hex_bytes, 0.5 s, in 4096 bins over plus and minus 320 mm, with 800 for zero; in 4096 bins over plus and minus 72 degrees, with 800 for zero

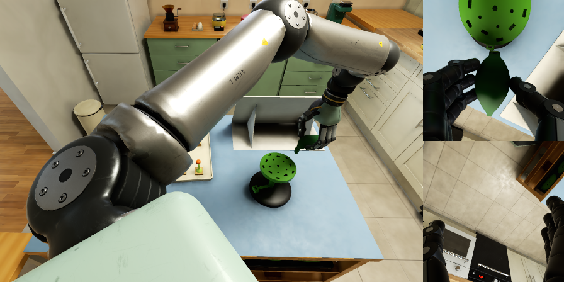R 550 239 -149, 0 100 0, -58 0 81, 126, tips 0 -75 145, 23 74 147, 0 74 147, -23 74 147. L 318 492 483, -15 99 -7, -43 0 90, 42, tips 0 29 145, 23 -25 146, 0 -31 147, -23 -25 146. Base. Head 54 46. Camera 720, 0 72 70, 100 0 0

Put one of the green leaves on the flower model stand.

8028067FE8008008000008008008008008008008008008008008008007387C7A447EE7FA848C818008068008007F88008007F77FC8007F8800800800800800800
